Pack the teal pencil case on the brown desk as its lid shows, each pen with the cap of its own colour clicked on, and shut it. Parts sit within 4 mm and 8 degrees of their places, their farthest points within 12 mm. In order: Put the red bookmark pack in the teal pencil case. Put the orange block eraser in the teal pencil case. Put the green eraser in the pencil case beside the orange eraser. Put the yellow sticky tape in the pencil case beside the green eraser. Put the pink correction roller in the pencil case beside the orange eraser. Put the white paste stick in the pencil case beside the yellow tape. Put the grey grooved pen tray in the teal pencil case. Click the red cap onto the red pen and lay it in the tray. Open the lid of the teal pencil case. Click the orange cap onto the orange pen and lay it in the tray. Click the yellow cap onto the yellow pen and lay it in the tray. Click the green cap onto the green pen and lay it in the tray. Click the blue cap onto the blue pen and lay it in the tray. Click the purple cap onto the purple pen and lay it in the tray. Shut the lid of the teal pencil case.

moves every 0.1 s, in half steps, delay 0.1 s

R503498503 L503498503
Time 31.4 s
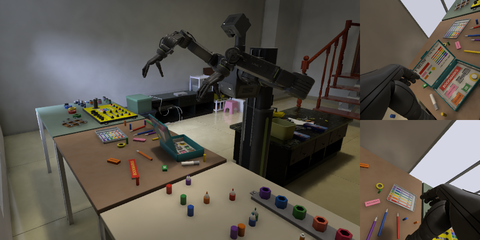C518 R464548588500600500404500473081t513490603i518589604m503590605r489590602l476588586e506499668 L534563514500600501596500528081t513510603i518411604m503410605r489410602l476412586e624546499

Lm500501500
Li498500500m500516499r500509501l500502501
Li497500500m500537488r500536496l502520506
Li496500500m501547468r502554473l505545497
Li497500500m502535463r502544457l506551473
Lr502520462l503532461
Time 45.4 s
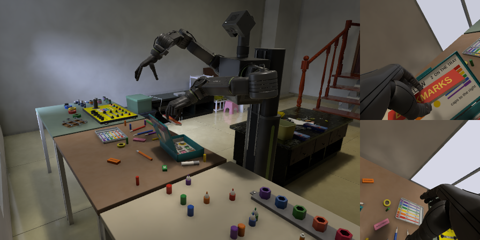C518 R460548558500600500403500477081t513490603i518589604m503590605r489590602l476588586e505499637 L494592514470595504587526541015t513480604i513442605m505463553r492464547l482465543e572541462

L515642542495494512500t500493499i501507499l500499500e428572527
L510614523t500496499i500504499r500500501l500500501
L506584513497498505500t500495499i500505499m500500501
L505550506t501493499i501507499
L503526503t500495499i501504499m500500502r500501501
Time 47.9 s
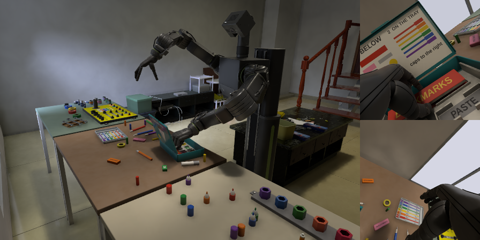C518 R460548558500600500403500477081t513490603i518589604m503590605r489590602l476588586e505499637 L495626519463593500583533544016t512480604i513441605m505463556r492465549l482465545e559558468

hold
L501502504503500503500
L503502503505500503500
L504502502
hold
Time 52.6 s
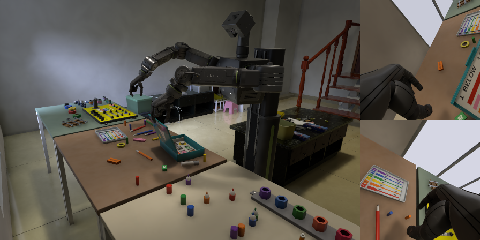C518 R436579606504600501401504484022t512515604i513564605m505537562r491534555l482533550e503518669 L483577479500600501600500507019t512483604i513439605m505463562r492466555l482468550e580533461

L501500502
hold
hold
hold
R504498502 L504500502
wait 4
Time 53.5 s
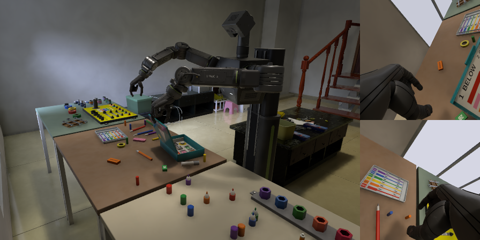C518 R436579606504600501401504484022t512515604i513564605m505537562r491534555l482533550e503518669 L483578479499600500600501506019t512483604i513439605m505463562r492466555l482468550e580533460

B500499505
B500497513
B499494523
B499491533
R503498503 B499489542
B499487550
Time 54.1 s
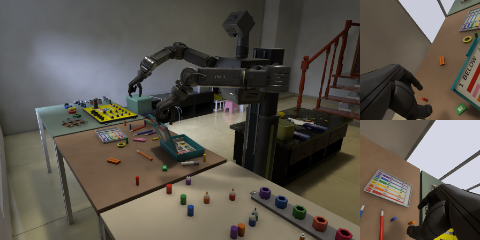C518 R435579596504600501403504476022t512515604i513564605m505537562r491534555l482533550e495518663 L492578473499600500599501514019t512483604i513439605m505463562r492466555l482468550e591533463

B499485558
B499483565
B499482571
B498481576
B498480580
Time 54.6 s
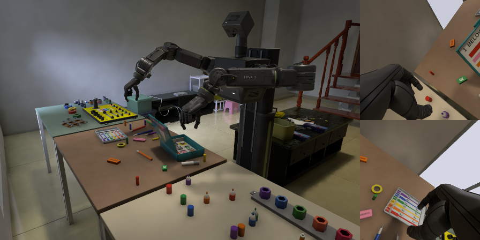C518 R436579568504600502411504455022t512515604i513564605m505537562r491534555l482533550e479518645 L519578460499600500593501536019t512483604i513439605m505463562r492466555l482468550e620533473

B499479583
B499478584
B499478585
B499478584
B499479583
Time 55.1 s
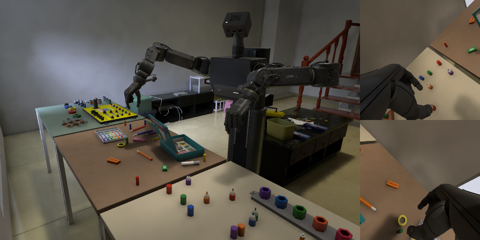C518 R448579531503600503428504430022t512515604i513564605m505537562r491534555l482533550e466518618 L559578453499600500578501562019t512483604i513439605m505463562r492466555l482468550e651533496

L500498503 B498479580
B498481576
B499482570
B499484564
B499485557
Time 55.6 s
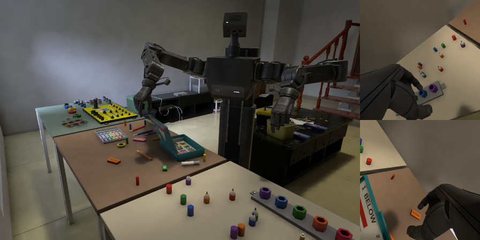C518 R467578503502600504450504413022t512515604i513564605m505537562r491534555l482533550e461518592 L595578458499600499559501581019t512483604i513439605m505463562r492466555l482468550e672533524

B499487550
B499489541
B499492532
R500498503 B499494522
B500497513
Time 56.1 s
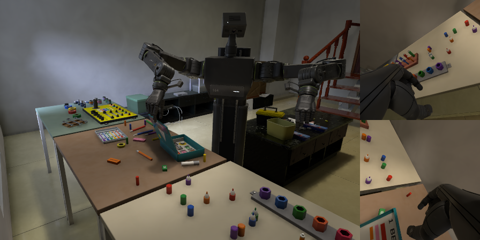C518 R481579489501600504464504407022t512515604i513564605m505537562r491534555l482533550e461518578 L615578465500600499545501589019t512483604i513439605m505463562r492466555l482468550e680533540

hold
hold
hold
hold
R488486505500502500500
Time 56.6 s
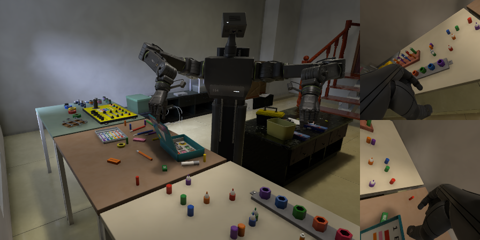C518 R483579488501600504465504406022t512515604i513564605m505537562r491534555l482533550e461518577 L617578466500600499544501590019t512483604i513439605m505463562r492466555l482468550e680533541

R473478505502502499500
R443496507502504499500
R416528509502504499500
R391566512502506499500
R376590515
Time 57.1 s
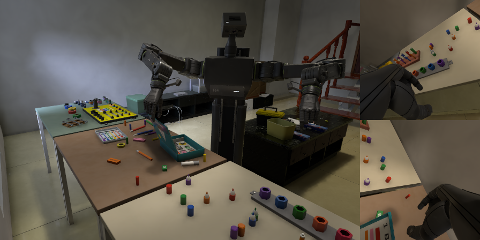C518 R474579488502600505464505407022t512515604i513564605m505537562r491534555l482533550e458521580 L617578466500600499544501590019t512483604i513439605m505463562r492466555l482468550e680533541

R368604516503506500500
R366610516503504500500
R367612517503504500500
R368612516502504499500
R376602515500504500500
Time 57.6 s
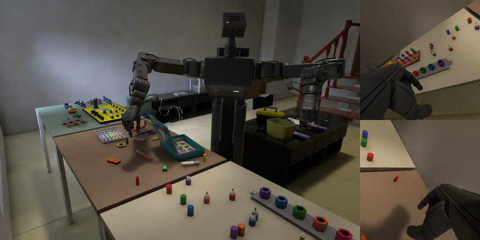C518 R449599491503600507461508408022t512515604i513564605m505537562r491534555l482533550e454534582 L617578466500600499544501590019t512483604i513439605m505463562r492466555l482468550e680533541

R387590513500504500500
R410570512
R434550509500504500500
R463528506
R481514503
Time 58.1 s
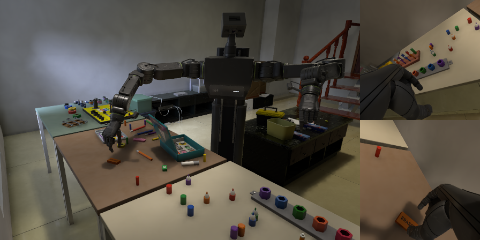C518 R430615493504600508459509409022t512515604i513564605m505537562r491534555l482533550e455545579 L617578466500600499544501590019t512483604i513439605m505463562r492466555l482468550e680533541

hold
R498500501
hold
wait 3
R504498502
hold
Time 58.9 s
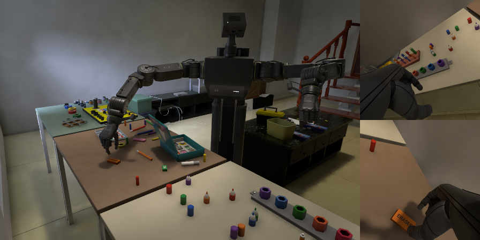C518 R428616493504600508458509410022t512515604i513564605m505537562r491534555l482533550e455546579 L617578466500600499544501590019t512483604i513439605m505463562r492466555l482468550e680533541

hold
hold
R501512502
R501528502500500503500
R503548503
R503558503
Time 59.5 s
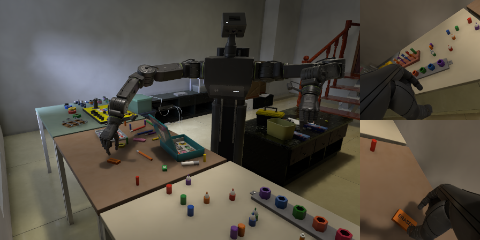C518 R428619492504600508458509410022t512515604i513564605m505537562r491534555l482533550e456548578 L617578466500600499544501590019t512483604i513439605m505463562r492466555l482468550e680533541

R501558504
R500546503
R500530503
hold
hold
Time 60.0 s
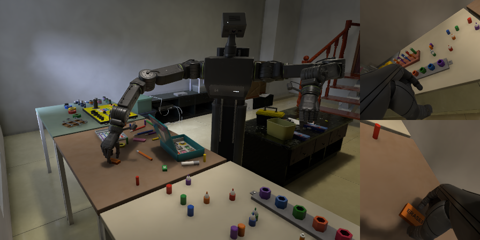C518 R428628493503600508458508410022t512515604i513564605m505537562r491534555l482533550e457553576 L617578466500600499544501590019t512483604i513439605m505463562r492466555l482468550e680533541

hold
hold
Rt500506500i500495500
Ri500489500
Rt500506500i500490500
Rt500505500i500495500
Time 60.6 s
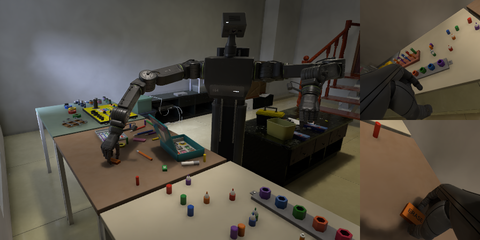C518 R428628493503600508458508410014t512520605i513557605m505537562r491534555l482533550e457553576 L617578466500600499544501590019t512483604i513439605m505463562r492466555l482468550e680533541

Rt500502499
Rt501507498i501494498m500500499r500500499l500500499
Rt501511497i502489497m500500497r500500497l501500498
Rt501512497i502488496
R501488502m500500497l501501498
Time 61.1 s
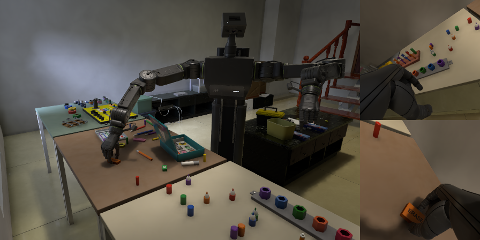C518 R428629493503600508458508410012t513521604i513555605m505537560r491534553l482533548e457553576 L617578466500600499544501590019t512483604i513439605m505463562r492466555l482468550e680533541

R501472502i501489497m500500497r500500498l501500498e497482500
R501448502500502500500t501512497r500500498l500500498e493466504
R501424502499504498500m500500497r500500498l500500498e488454510
R512398505497508500500e481436524 Le499498498
R525374510493514501500m500500498r500500498l500501498e476418542
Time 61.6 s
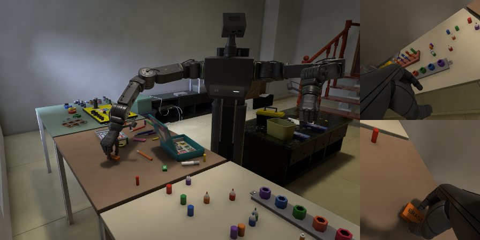C518 R429621492503600507457508410012t513522604i512555605m505537556r492533551l482533546e455546578 L617578466500600499544501590019t512483604i513439605m505463562r492466555l482468550e680533541

R546356516487518503500m500500498r500501498
R568352523482520507500
R591358529480522507500e475436572
R611368534477522510500m500501499r500501499l500501499e480456565
R628380535478522511500e488464547
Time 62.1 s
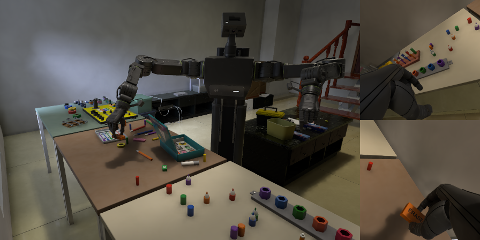C518 R439594495500600498446498416012t513522604i512555605m506537554r492534549l482534544e450531591 L617578466500600499544501590019t512483604i513439605m505463562r492466555l482468550e680533541

R640396537479522510500e498464525
R652414541487520506500e510458499
R660436542491522502500r500501499e522452473
R666462542499520496500e535438454
R668486542505522490500e556418433
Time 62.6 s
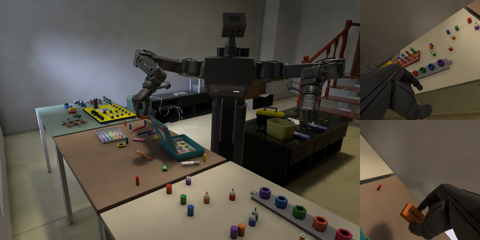C518 R467577502494599487435486425012t513522604i512555605m506538553r492536547l482535543e451523592 L617578466500600499544501590019t512483604i513439605m505463562r492466555l482468550e680533540

R667512544513522484500e572412422
R661538543519522479500e583420413
R652564541523522472500
R639588539525524465500
R622612535527524461500
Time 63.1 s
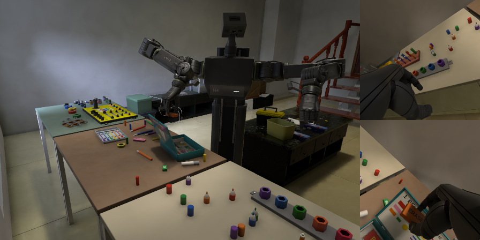C518 R499581510505600496424501435012t513522604i512555605m506538553r492536547l482535543e465511577 L617578466500600499544501590019t512483604i513439605m505463562r492466555l482468550e680533540

R604630529527524458500
R582638522523522462500
R556634515518520469500
R532618512512516477500e513574463
R515592508
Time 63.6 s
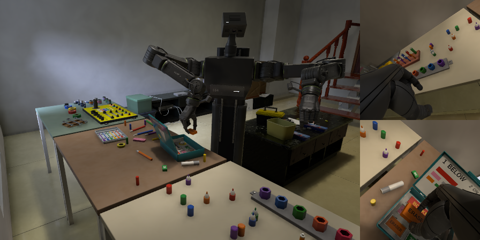C518 R517606515529595508419529449012t513522604i512555605m506538553r492536547l482535543e469526564 L617578466500600499544501590019t512483604i513439605m505463562r492466555l482468550e680533540

R505562506502506493500
R501534504
hold
hold
hold
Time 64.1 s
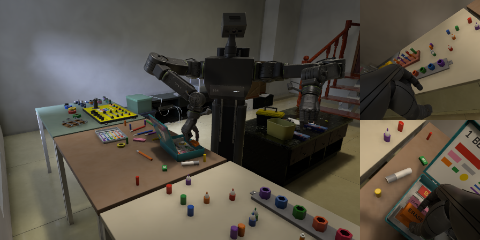C518 R518616515533594509418533453012t513522604i512555605m506538553r492536547l482535543e470530562 L617578466500600499544501590019t512483604i513439605m505463562r492466555l482468550e680533541

hold
hold
Rt500511498i502488497
hold
R497500503
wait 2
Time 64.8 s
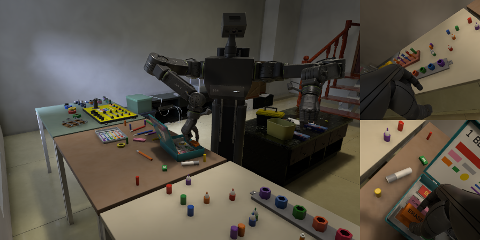C518 R518616515533594509418533453012t512522604i513555605m506538553r492536547l482535543e470530563 L617578466500600499544501590019t512483604i513439605m505463562r492466555l482468550e680533541

hold
R501510502500502500500
R503524503500506500500
R504538505
R504544505
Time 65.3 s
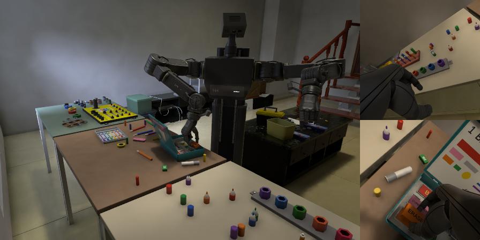C518 R518619516533594508417533454012t512522604i513555605m506538553r492536547l482535543e471532562 L617578466500600499544501590019t512483604i513439605m505463562r492466555l482468550e680533541

R504542505
R501532504
R498522504
hold
R497504505
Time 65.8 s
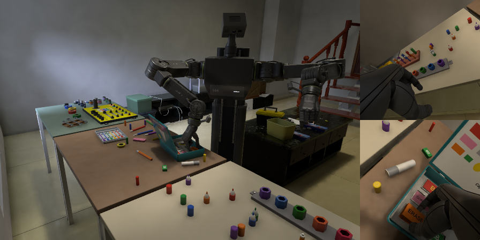C518 R519626516533594508417533455012t512522604i513555605m506538553r492536547l482535543e471537560 L617578466500600499544501590019t512483604i513439605m505463562r492466555l482468550e680533541

R497500505501500502500
R498502504510500505500
R500504500515500508500
R499504498515500508500
R497502497
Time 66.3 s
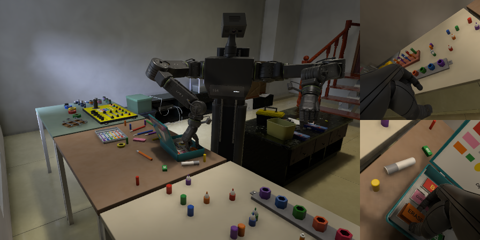C518 R519627516530594514416533457012t512522604i513555605m506538553r492536547l482535543e474537558 L617578466500600499544501590019t512483604i513439605m505463562r492466555l482468550e680533541

Rt502512497
hold
hold
hold
Rt501509498i501492498
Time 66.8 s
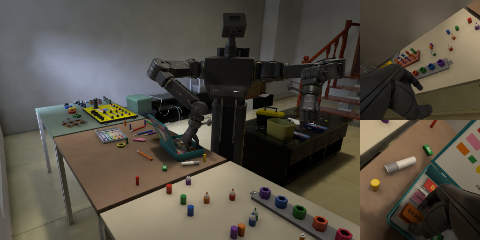C518 R518627516529594516416533457012t512522604i513555605m506538553r492536547l482535543e474537558 L617578466500600499544501590019t512483604i513439605m505463562r492466555l482468550e680533541

Rt500503499i500497499
Rt500499500i500501500
Rt500499500i500501500
Rt500498500i500502500
Rt500498500i500502500
Rt500497500i500503500
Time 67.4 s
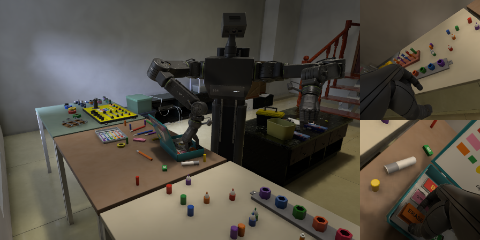C518 R518627516529594515416533457016t512519605i513558605m506538553r492536547l482535543e474537558 L617578466500600499544501590019t512483604i513439605m505463562r492466555l482468550e680533541

Rt500498500i500502500
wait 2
R498498501
R497484503e503484500
R497468503i500501500e498476504
R498446501
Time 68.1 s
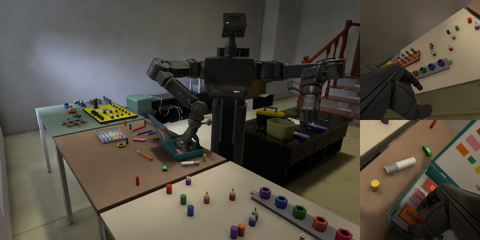C518 R518625516529594515416533458019t512517604i513560605m506538553r492536547l482535543e474535558 L617578466500600499544501590019t512483604i513439605m505463562r492466555l482468550e680533541

R497430500500494500500i500501500m500499504r500500503l501498502
R489416502498476501500t500501500m500499506r500499503l500499502
R475408505497456503500m500499506r500498506l500498505
R451418513497438505500t501501500m500500505r500499503l500499504e449450563
R429434519497428505500r500500503l500500502e437460578
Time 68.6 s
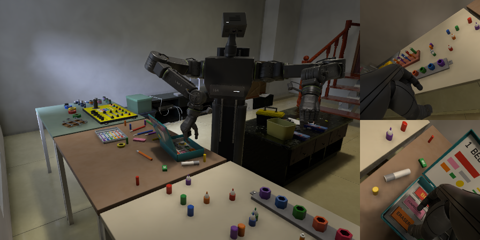C518 R515610516525595519424531442018t512518604i513561605m506536560r492534552l482533547e469526564 L617578466500600499544501590019t512483604i513439605m505463562r492466555l482468550e680533541

R419452522495426504500r500500502l501500501e434474586
R422464523495432504500m500500501l501500501e436496585
R439472518495446504500r500500502e446508573
R456478514497462503500l500500502e459514557
R477484510497478503500r500500501e476512534
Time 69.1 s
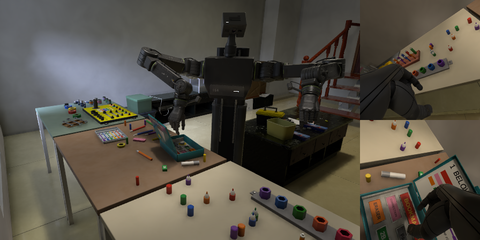C518 R501602520513596524454528416018t513518605i513561605m506536562r492534555l482533549e457524580 L617578466500600499544501590019t512483604i513439605m505463562r492466555l482468550e680533541

R488490505498488501500m500500501l500500501
hold
hold
hold
hold
B501501501
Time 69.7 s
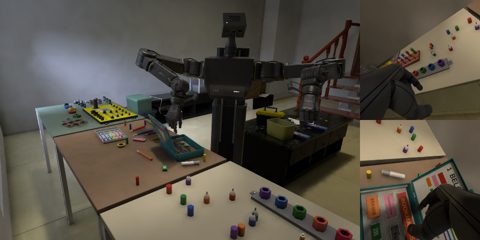C518 R500601520511596525458527413018t513518605i513561605m506536562r492534555l482533550e456525582 L617578466500600499544501590019t512483604i513439605m505463562r492466555l482468550e680533540

B506506507
B515517517
B525529529
B533539539
B536543544
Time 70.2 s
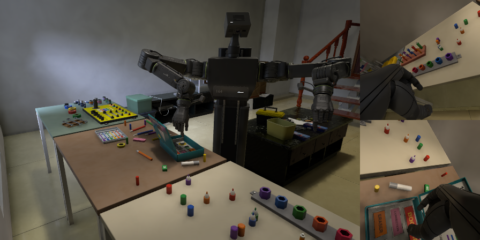C518 R514601503509596525465527410018t513518605i513561605m506536562r492534555l482533550e467525561 L635578458500600499537501593019t512483604i513439605m505463562r492466555l482468550e694533537

B536543543
B532539538
B526530530
B516518519
hold
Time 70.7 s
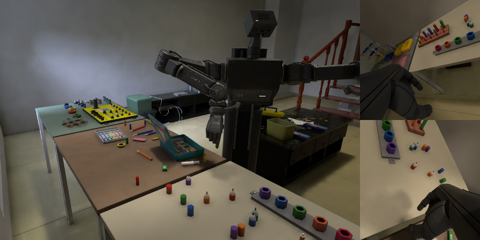C518 R544601477505596526476527407018t513518605i513561605m506536562r492534555l482533550e488525530 L670579447499600500525501597019t512483604i513439605m505463562r492466555l482468550e717533533

hold
hold
hold
hold
hold
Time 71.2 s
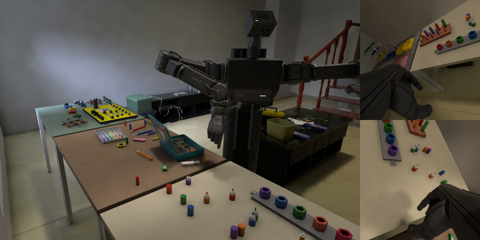C518 R543601477506596526476527407018t513518605i513561605m506536562r492534555l482533550e488525529 L669578447500600499525501597019t512483604i513439605m505463562r492466555l482468550e716533533

hold
hold
R490500503504492502500
R480504501511484506500
R465508499520470511500
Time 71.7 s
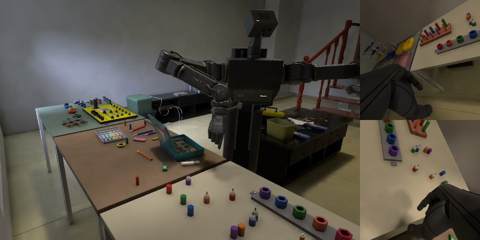C518 R542601477504596528479528406018t513518605i513561605m506536562r492534555l482533550e488525529 L669578447500600499525501597019t512483604i513439605m505463562r492466555l482468550e717533533

R446512499529456512500
R428514499536442511500
R413514501539432509500
R403514501540426500500
R399512502539422493500
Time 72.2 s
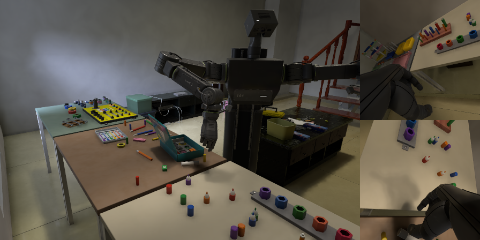C518 R528604477484587547510549413018t513518605i513561605m506536562r492534555l482533550e486527531 L669578447500600499525501597019t512483604i513439605m505463562r492466555l482468550e717533533

R396512502535420486500e485528510
R395510504530418480500
R396510505522416473500
R399512505517416467500
R405512506509418461500
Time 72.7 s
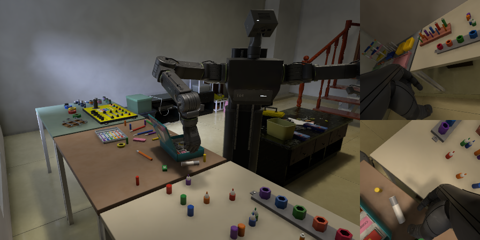C518 R508606478468580550558558443018t513518605i513561605m506536562r492534555l482533550e482534534 L669578447500600499525501597019t512483604i513439605m505463562r492466555l482468550e717533533

R409514507500420457500
R417516508493422456500
R424520510485424455500e490528513
R435522511476428454500e490522513
R445526510468432454500e489524512
